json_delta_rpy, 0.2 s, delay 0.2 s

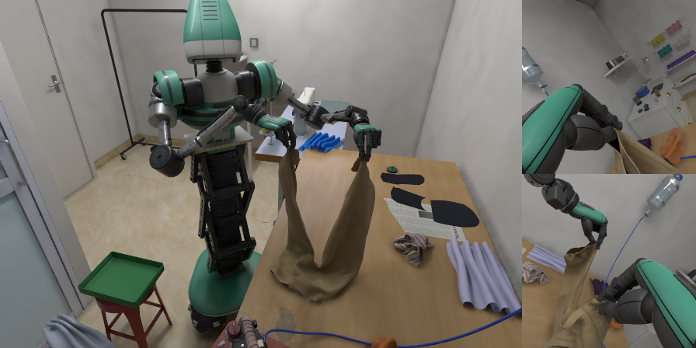R 438 109 1248, 38 27 -88, 73 50 47, 0, tips 14 40 126, 23 51 126, 7 52 127, -10 43 56, -22 42 51. L 612 285 1243, 60 -30 -74, -67 32 -68, 0, tips 15 -42 125, 26 -48 125, 6 -49 126, -11 -43 56, -22 -41 51. Base. Camera 1301 -420 1731, -78 37 -51, 44 90 -1

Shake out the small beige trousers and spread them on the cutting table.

{"right": {"position": {"x": -11.8, "y": 12.2, "z": -14.3}, "rotation": {"roll": -0.6, "pitch": 0.8, "yaw": 1.4}}, "left": {"position": {"x": -12.2, "y": 10.7, "z": -14.0}, "rotation": {"roll": 0.3, "pitch": 0.7, "yaw": -0.4}}}
